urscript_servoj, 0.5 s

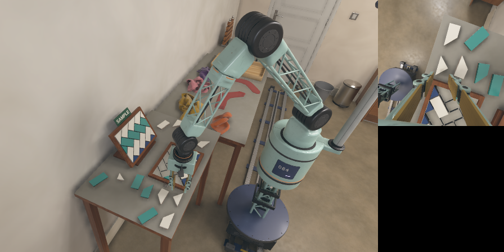R joints 45 45 112 -3 24 -54, 531 -501 70, -2 0 -100, 20 -98 0, 51. Torso joints 227. Base. Camera 1214 -274 1084, -73 -23 -65, -38 92 10
servoj([0.7776, 0.7830, 1.9600, -0.0450, 0.4148, -0.9361])
rq_move(181)
set_torso([0.227])
set_base([0.000, 0.000, 0.0000])

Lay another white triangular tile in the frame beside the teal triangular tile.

servoj([0.7519, 0.8202, 1.9224, -0.0083, 0.4002, -0.7933])
rq_move(180)
